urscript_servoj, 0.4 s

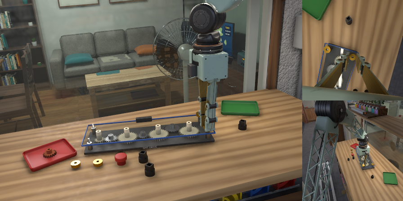R joints -40 27 110 0 43 132, 557 440 72, 0 0 -100, -100 4 0, 26. Torso joints 13. Base. Camera -226 816 495, 91 -22 -36, -26 -96 -7
servoj([-0.6947, 0.4652, 1.9216, 0.0023, 0.7540, 2.3046])
rq_move(217)
set_torso([0.013])
set_base([0.000, 0.000, 0.0000])

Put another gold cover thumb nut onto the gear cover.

servoj([-0.6956, 0.4653, 1.9238, -0.0002, 0.7506, 2.8389])
rq_move(202)
set_base([0.000, 0.000, -0.0001])
